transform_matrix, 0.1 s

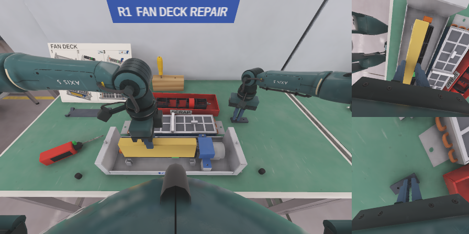R 543 -296 24, -9 -1 -100, 31 95 -4, 8. L 332 77 151, -2 -1 -100, 100 0 -2, 25. Base. Head 0 47. Camera 109 0 495, 68 0 -73, 0 -100 0
right matrix: -0.947 0.308 -0.086 0.543 0.310 0.951 -0.011 -0.296 0.078 -0.037 -0.996 0.024; gripper: 0.008
left matrix: 0.004 1.000 -0.020 0.332 1.000 -0.004 -0.014 0.077 -0.014 -0.020 -1.000 0.151; gripper: 0.025
base: 0.000 0.000 0.000
head: -0.002 0.821

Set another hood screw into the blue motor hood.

right gripper: 0.000
left matrix: 0.004 1.000 -0.025 0.330 1.000 -0.004 -0.015 0.077 -0.015 -0.025 -1.000 0.136; gripper: 0.000
head: 0.001 0.820
